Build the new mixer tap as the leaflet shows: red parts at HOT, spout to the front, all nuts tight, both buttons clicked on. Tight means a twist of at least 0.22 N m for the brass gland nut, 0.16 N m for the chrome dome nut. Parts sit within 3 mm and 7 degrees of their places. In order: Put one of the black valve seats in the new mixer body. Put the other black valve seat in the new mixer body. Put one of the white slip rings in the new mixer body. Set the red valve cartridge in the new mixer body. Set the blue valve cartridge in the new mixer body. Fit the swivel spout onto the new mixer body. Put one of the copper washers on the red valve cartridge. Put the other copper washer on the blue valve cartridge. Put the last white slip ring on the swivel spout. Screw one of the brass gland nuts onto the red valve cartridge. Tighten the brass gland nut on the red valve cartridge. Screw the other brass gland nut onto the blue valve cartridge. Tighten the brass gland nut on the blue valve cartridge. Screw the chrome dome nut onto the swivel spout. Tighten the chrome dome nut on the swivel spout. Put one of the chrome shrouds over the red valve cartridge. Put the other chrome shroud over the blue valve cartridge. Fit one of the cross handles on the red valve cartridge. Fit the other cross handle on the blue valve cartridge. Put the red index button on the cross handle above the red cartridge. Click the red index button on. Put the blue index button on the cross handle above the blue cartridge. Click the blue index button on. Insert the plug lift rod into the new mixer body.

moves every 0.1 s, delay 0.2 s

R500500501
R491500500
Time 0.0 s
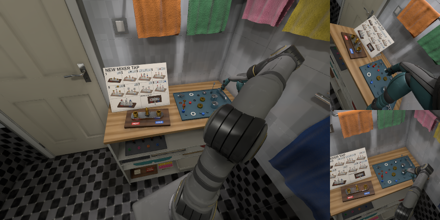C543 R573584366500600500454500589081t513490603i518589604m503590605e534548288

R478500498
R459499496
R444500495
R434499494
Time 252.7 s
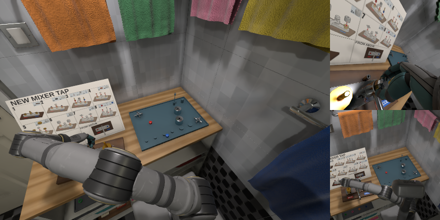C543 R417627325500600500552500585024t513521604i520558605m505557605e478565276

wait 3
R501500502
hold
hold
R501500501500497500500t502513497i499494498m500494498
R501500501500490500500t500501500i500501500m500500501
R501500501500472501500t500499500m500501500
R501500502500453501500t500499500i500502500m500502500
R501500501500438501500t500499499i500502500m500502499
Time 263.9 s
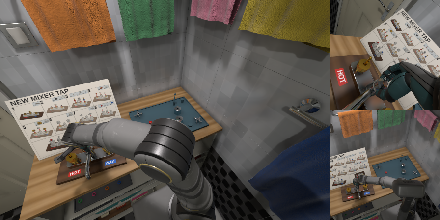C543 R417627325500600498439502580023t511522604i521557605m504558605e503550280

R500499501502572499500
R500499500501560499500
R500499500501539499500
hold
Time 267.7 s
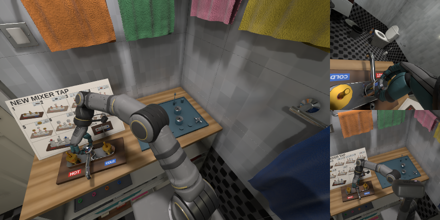C543 R417627325501600500452500412028t512519605i520559605m506559605e492567310

R501500501500560500500t502516496i499495499m499495498
R502500501500568500500t503525492i498492497m499492496
R502500500501570500500t504526492i499490497m499490496
R501499500501566501500t505526492i499488497m500489496
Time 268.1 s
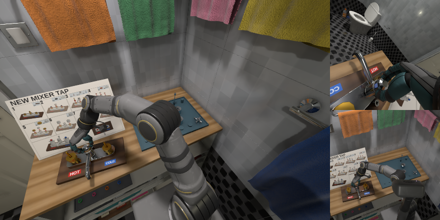C543 R416627325501600500411501455025t511520604i520557605m505557605e501556301

R501499500501561501500t505525492
R501499500500557501500i498488497
R500500499500553501500m499488495
R500500499500551501500
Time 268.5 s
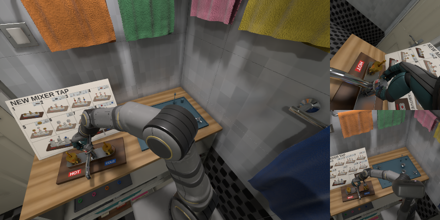C543 R417627325501600500403501523024t511521604i521558605m506558605e506550288

R500500499500553500500
R500500499500558500500
R500499500501564500500
R500499500502569500500
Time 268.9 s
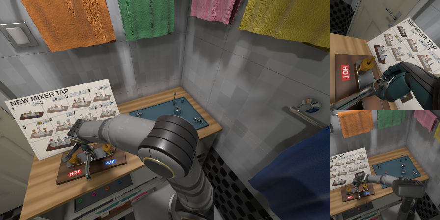C543 R417627325501600498426502567024t511522604i520558605m505558605e505549282

R499499500502571499500e452524482
R499499501502572499500
R500499500502562499500
R500499500501541499500
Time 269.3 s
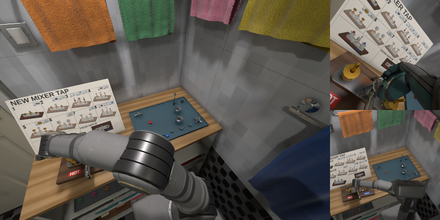C543 R417627325500600498491502600024t512521604i520558605m505557605e495553277

hold
R500499500500507500500
hold
hold
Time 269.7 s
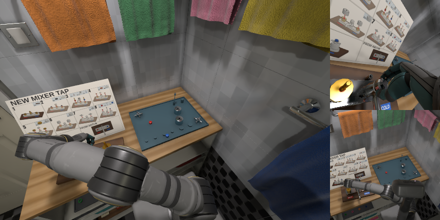C543 R417627325500600500536500593024t512521604i520558605m505557605e482562275

hold
R500499501500497500500t504519494i499489497m500490497
R500499501500490500500t501508498i499496499m500496499
R500499501500473500500t500499500i500501500m500501500
R500499501500455500500t500499500i500501500
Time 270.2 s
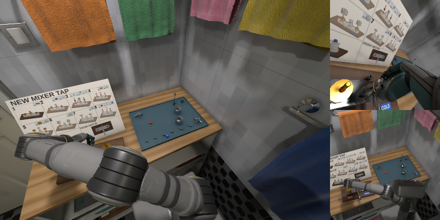C543 R417627325500600500534500594025t512521604i520558605m504557605e483561275

R501499500500441500500t500499500i500502500m500502500
R501500500500435500500t500499500i500502500m500502500
R502500500500434500500t500497500i500503500m500503500
R501500500500435500500
